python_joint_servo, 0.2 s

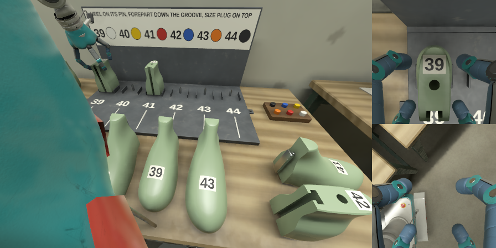R joints 80 89 -85 136 -107 67 29, 383 -324 225, 31 -1 -95, -72 -66 -23, 65, tips 0 -40 123, 39 0 123, 0 39 123, -39 0 123. L joints 41 122 -98 108 -95 19 6, 211 700 132, 25 24 -94, 97 -4 25, 67, tips 0 40 123, 40 0 123, 0 -40 124, -40 0 123. Torso joints 512. Base. Head 51 43. Camera 128 65 311, 46 57 -68, 78 -63 0
right.servo_j([1.395, 1.546, -1.486, 2.382, -1.865, 1.168, 0.511])
right.gripper.move(0.065)
right.move_thumb(0.000, -0.040, 0.123)
right.move_index(0.039, 0.000, 0.123)
right.move_middle(0.000, 0.039, 0.123)
right.move_ring(-0.039, 0.000, 0.123)
left.servo_j([0.714, 2.129, -1.704, 1.888, -1.652, 0.324, 0.099])
left.gripper.move(0.067)
left.move_thumb(0.000, 0.040, 0.123)
left.move_index(0.040, 0.000, 0.123)
left.move_middle(0.000, -0.040, 0.124)
left.move_ring(-0.040, 0.000, 0.123)
torso.move(0.512)
base.move(0.000, 0.000, 0.000)
head.move(0.890, 0.749)

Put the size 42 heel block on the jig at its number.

right.servo_j([1.394, 1.546, -1.487, 2.382, -1.867, 1.167, 0.511])
right.gripper.move(0.066)
right.move_thumb(0.000, -0.039, 0.123)
right.move_index(0.040, 0.000, 0.123)
right.move_middle(0.000, 0.040, 0.123)
right.move_ring(-0.040, 0.000, 0.123)
left.servo_j([0.817, 2.229, -1.700, 1.920, -1.498, 0.435, -0.075])
left.gripper.move(0.066)
left.move_index(0.040, 0.000, 0.124)
